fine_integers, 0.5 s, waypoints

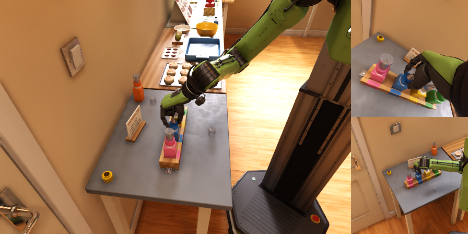R 421 -384 116, 0 0 -100, 51 -86 0, 10, tips 2 28 125, 28 61 126, 6 45 70, -11 41 62. Base. Camera 836 47 657, -54 -54 -65, -70 72 -2
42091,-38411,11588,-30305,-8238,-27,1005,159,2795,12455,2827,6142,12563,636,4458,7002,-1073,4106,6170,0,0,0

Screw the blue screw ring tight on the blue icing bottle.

42047,-38386,11587,-30313,-8205,-7,0,2015,4320,11952,1827,4681,11853,634,4455,7009,-1075,4104,6180,0,0,1
